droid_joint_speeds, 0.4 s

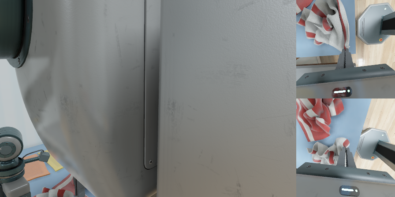R joints 52 28 -88 112 50 -88 -9, 452 -76 82, 4 0 -100, -100 -6 -4, 5. L joints 78 26 -124 115 -123 61 16, 442 115 77, 3 0 -100, -100 -6 -3, 2. Torso joints 902. Base. Camera -159 205 563, 69 -69 -22, -70 -71 1

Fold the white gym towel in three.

[0.21, 0.01, 0.16, 0.16, 0.31, -0.24, 0.10, 0.97, 0.32, 0.04, 0.09, 0.14, 0.37, 0.06, -0.17, 1.00, 0.000, 0.000, 0.000, 0.000]
